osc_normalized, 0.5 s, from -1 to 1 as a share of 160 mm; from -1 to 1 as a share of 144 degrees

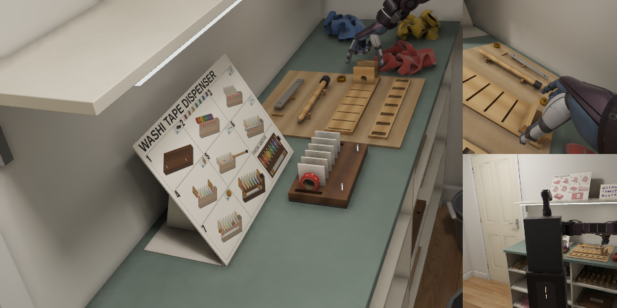R 436 -418 88, 8 24 -97, 95 -30 1, 57, tips 12 -8 104, 13 86 104, 6 37 62, -8 34 55, -19 34 49. Base. Camera 530 1129 785, 18 -83 -53, -98 -12 -14

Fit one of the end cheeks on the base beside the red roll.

[0.017, -0.004, -0.166, 0.000, 0.000, 0.000, 0.10, 0.000, 0.082, 0.003, 0.000, -0.086, 0.002, 0.000, 0.000, 0.000, 0.000, 0.000, 0.000, 0.000, 0.000, 0.000, 0.000, 0.000, 0.000]
